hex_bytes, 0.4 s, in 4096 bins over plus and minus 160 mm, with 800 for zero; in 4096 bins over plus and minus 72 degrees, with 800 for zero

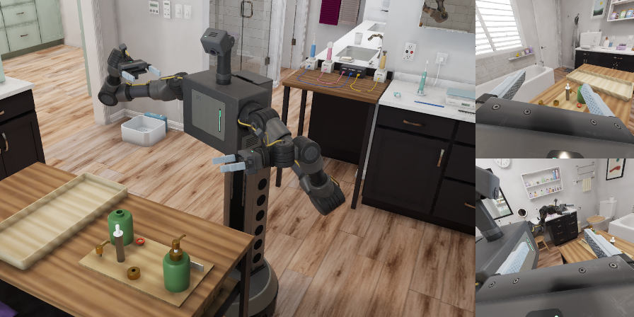R -348 594 1774, 68 7 -73, -73 0 -68, 110. L -29 691 1236, -96 7 -27, -24 30 92, 110. Base. Camera 1078, 2 48 88, 100 -4 0

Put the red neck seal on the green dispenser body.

80080080080080080000080080080080080080000090E820998
